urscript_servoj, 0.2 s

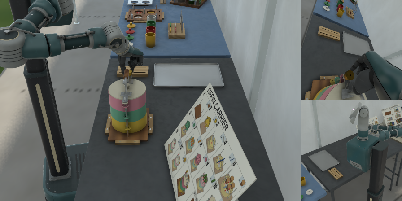R joints 99 119 -108 134 102 -55 -38, 287 -326 200, 0 0 -100, 69 72 -1, 15, tips 14 26 124, 15 67 125, 6 44 73, -9 40 65, -21 40 59. Torso joints 773. Base. Camera 125 -1462 867, 17 80 -58, 97 -22 -1
servoj([1.7274, 2.0809, -1.8806, 2.3307, 1.7739, -0.9662, -0.6693])
rq_move(216)
set_thumb([0.014, 0.026, 0.124])
set_index([0.015, 0.067, 0.125])
set_middle([0.006, 0.044, 0.073])
set_ring([-0.009, 0.040, 0.065])
set_little([-0.021, 0.040, 0.059])
set_torso([0.773])
set_base([0.000, 0.000, 0.0000])

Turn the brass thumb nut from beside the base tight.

servoj([1.7272, 2.0814, -1.8792, 2.3318, 1.7731, -0.9675, -0.6671])
rq_move(203)
set_thumb([0.009, 0.023, 0.124])
set_index([0.020, 0.070, 0.125])
set_ring([-0.009, 0.041, 0.065])
set_base([0.000, 0.000, -0.0005])
